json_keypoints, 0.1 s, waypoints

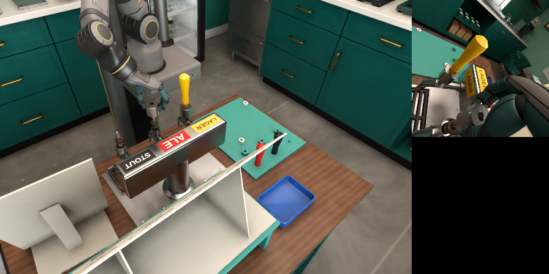R 421 -181 269, 0 0 -100, 67 74 0, 28, tips 13 16 105, 20 56 105, 5 57 105. Base. Camera 968 -458 747, -54 46 -71, 63 77 2
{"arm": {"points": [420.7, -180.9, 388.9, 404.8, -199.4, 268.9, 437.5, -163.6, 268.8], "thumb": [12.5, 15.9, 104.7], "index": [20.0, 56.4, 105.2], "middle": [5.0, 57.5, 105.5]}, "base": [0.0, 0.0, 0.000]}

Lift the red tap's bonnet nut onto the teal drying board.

{"arm": {"points": [452.8, -142.4, 428.9, 441.3, -155.2, 308.9, 464.5, -130.4, 308.8], "thumb": [13.9, 33.8, 100.7], "index": [19.0, 48.7, 103.4], "middle": [4.7, 47.8, 101.9]}}
